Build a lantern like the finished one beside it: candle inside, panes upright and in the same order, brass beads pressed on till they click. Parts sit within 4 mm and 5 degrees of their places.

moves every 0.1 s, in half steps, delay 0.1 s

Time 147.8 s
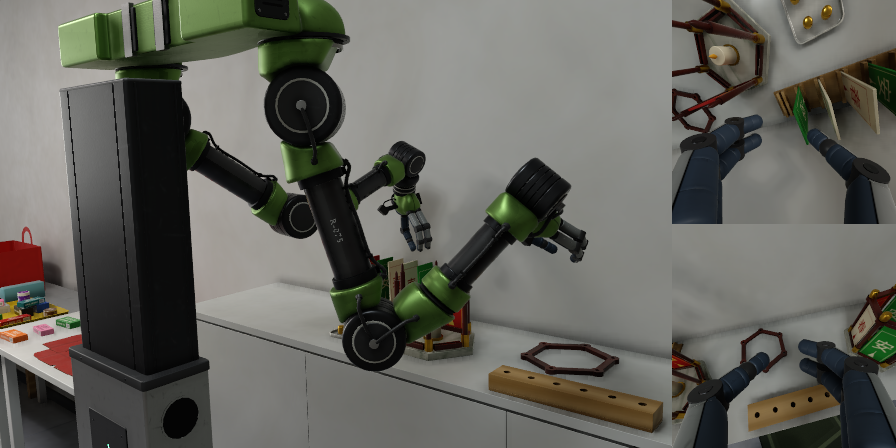C508 R604559537564558551562500422032t500475645i512524647m488524647e513583498 L551579668524597493456518588041t500531646i512472647m488472647e474548614

L462530568517432498500t500496499i500501500m500501500
L472522547515450499500t500493498i500505499m500505499
L482512527t500495500i500505500m500505500
Lt500493499i500505499m500506499
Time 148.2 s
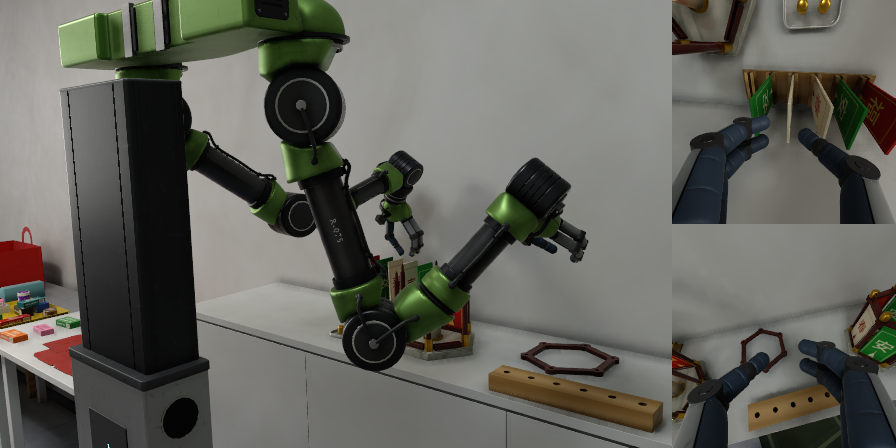C508 R604559537564558551562500422032t500475645i512524647m488524647e513583498 L546583678525596508430512571025t500522645i512479646m488479646e473548616

L495500504502496499500t500500501i500501500m500501500
Lt500497499i500502499m500502499
Lt500491497i500507498m500507498
Lt500499500i500500501m500501500
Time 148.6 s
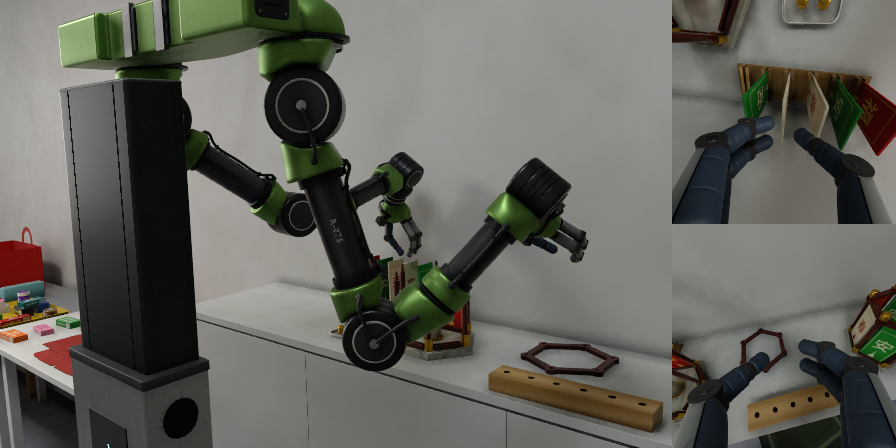C508 R604559537564558551562500422032t500475645i512524647m488524647e513583498 L546584678525596510429511570016t500516644i512483645m488483645e473548616

Lt500495498i500504499m500504499
Lt500505502i500498502m500497502
Li500498501
hold
Lm500499500
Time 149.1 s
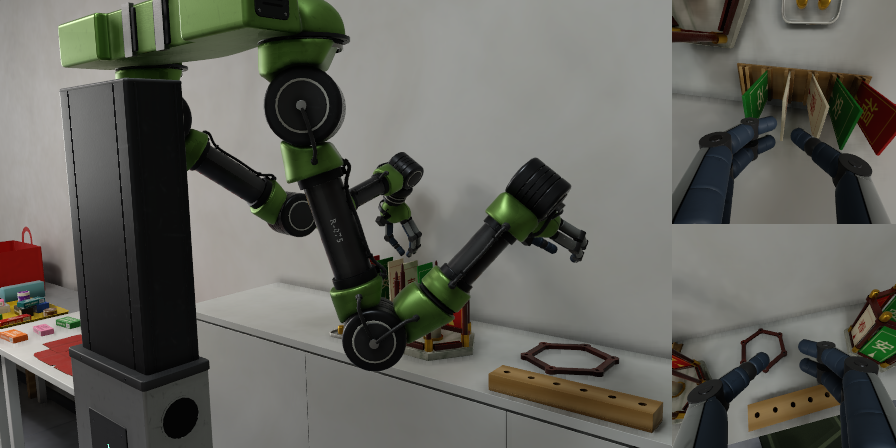C508 R604559537564558551562500422032t500475645i512524647m488524647e513583498 L546584678525596510429511570019t500519645i512483647m488482647e473548616

hold
L500512500
L503526501500498500500
L507540501
L508542503
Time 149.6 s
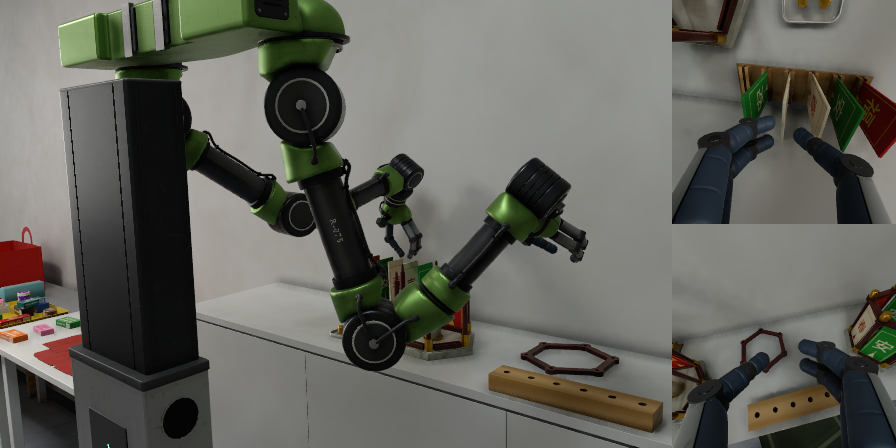C508 R604559537564558551562500422032t500475645i512524647m488524647e513583498 L547586679525596510429511569020t500519645i512482647m488482647e473547616

L506540504
L504532503
L501522502
hold
